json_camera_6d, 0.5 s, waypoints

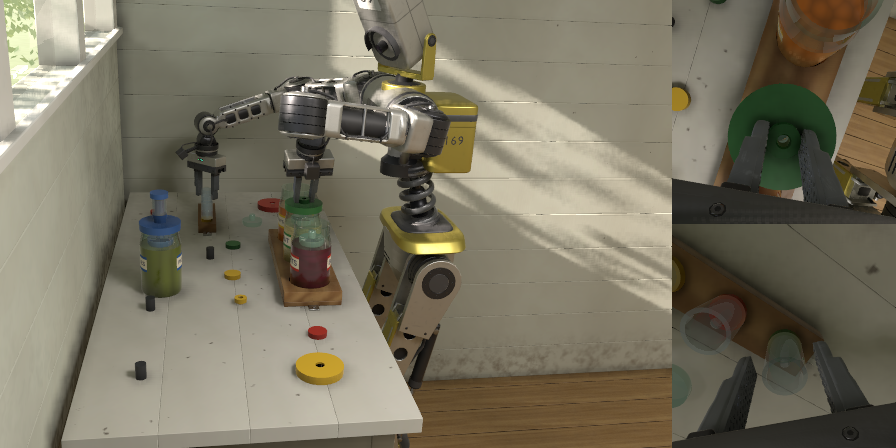R -381 -91 2166, -6 94 34, -83 -23 50, 50. L -77 -66 1777, -14 80 58, 96 -4 28, 27. Base. Camera 750, 5 -94 -34
{"right": {"position": [-0.381, -0.091, 2.166], "rotation": [-0.550, 0.256, -0.795, -0.833, -0.233, 0.501], "gripper": 0.050}, "left": {"position": [-0.077, -0.066, 1.777], "rotation": [-0.254, -0.592, 0.765, 0.958, -0.043, 0.285], "gripper": 0.027}, "base": [0.000, 0.000, 0.000]}

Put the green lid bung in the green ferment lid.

{"right": {"position": [-0.383, -0.090, 2.166], "rotation": [-0.550, 0.257, -0.795, -0.834, -0.231, 0.502], "gripper": 0.010}, "left": {"position": [-0.077, -0.063, 1.778], "rotation": [-0.261, -0.580, 0.772, 0.957, -0.051, 0.285], "gripper": 0.000}, "base": [0.000, 0.000, 0.000]}
